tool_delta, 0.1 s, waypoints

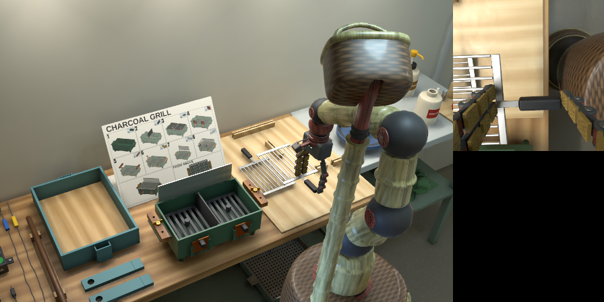R 336 1208 1387, 0 100 1, 51 1 -86, 91. Base. Camera 2216, 3 62 78, 100 -5 0

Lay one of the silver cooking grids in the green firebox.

R445538487499499497491 B500499500
